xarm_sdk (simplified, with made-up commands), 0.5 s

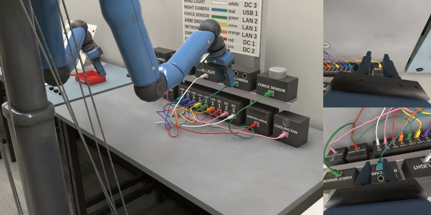R 575 -175 211, 43 0 -90, 0 100 0, 34. L 365 389 176, 33 -9 -94, 28 96 0, 34. Base. Camera -463 -1058 654, 58 72 -38, 76 -64 -5
right.set_servo_cartesian([575.4, -175.4, 210.7, 179.8, 25.2, 179.8])
right.set_gripper_position(305)
left.set_servo_cartesian([364.9, 389.1, 176.1, 179.7, 20.1, 163.4])
left.set_gripper_position(306)
base.move(0.0, 0.0, 0.0)

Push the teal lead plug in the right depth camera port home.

right.set_servo_cartesian([605.6, -173.1, 190.9, 180.3, 25.0, 180.0])
left.set_servo_cartesian([365.1, 389.1, 176.0, 179.7, 20.1, 163.4])
base.move(-0.2, 0.0, 0.0)
